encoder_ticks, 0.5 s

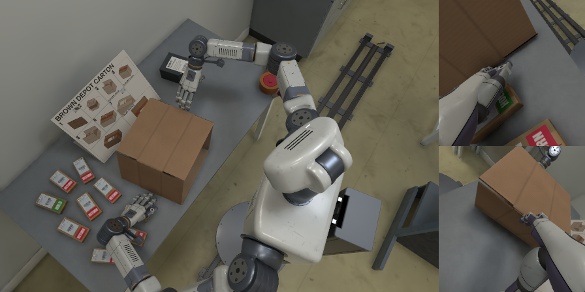R joints 60 62 -62 81 107 -81 -77, 524 -369 179, 0 -10 -99, 0 99 -10, 96, tips 15 -36 106, 21 130 107, 4 135 106, -13 132 104, -31 124 85. L joints 38 35 -51 73 85 -71 -71, 514 188 -8, -7 5 -100, 0 100 5, 29, tips 55 -104 74, 26 -141 100, 2 -156 98, -17 -145 98, -40 -123 85. Torso joints 753. Base. Camera 174 244 1227, 13 -37 -92, -92 -40 3
2729,2758,1346,2968,3264,1126,1169,96,15,-36,106,21,130,107,4,135,106,-13,132,104,-31,124,85,2478,2446,1466,2873,3013,1240,1238,29,55,-104,74,26,-141,100,2,-156,98,-17,-145,98,-40,-123,85,753,0,0,2048

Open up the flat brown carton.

2662,2713,1388,2997,3363,1203,1177,96,15,-36,107,22,130,107,4,134,107,-13,131,105,-31,125,83,2481,2444,1462,2876,3007,1240,1246,32,56,-104,75,27,-144,96,4,-159,93,-17,-145,98,-40,-123,85,754,0,0,2048
